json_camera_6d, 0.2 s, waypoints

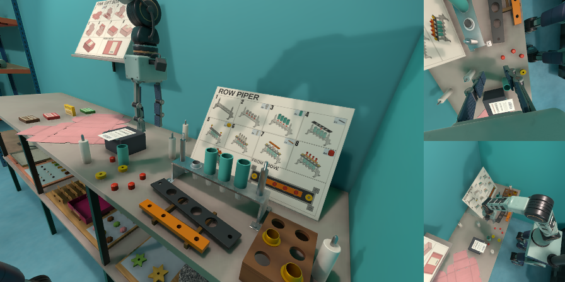R -187 -58 570, -8 92 39, -56 29 -78, 52. Base. Camera 1165, 8 -92 -39
{"arm": {"position": [-0.187, -0.058, 0.570], "rotation": [0.828, 0.275, -0.489, -0.556, 0.285, -0.780], "gripper": 0.052}, "base": [0.000, 0.000, 0.000]}

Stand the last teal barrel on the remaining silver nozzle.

{"arm": {"position": [-0.236, -0.058, 0.590], "rotation": [0.827, 0.280, -0.487, -0.556, 0.283, -0.782], "gripper": 0.052}, "base": [0.000, 0.000, 0.000]}
